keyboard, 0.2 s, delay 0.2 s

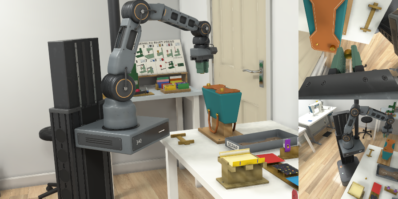R 231 234 1949, 1 100 0, -81 1 -59, 17. Base. Camera 543, -1 18 98, 100 6 0

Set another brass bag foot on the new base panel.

> d42 f5 s31 q14 x17
